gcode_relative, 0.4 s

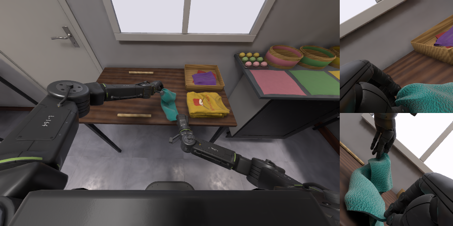R 507 -50 801, 64 8 -77, 76 9 64, 0, tips 12 37 104, 19 41 105, 4 36 103, -11 39 102, -23 40 92. L 690 54 861, 28 -29 -92, -94 12 -32, 7, tips 14 -29 104, 18 -50 107, 3 -47 105, -11 -41 103, -23 -42 92. Base. Head 0 54. Camera 127 0 1383, 59 0 -81, 0 -100 0

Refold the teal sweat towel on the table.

T1 G91 G1 X2.3 Y-0.9 Z-3.6
T2 G91 G1 X0.0 Y0.0 Z0.0 A0.0 B0.0 C0.0 S0.0
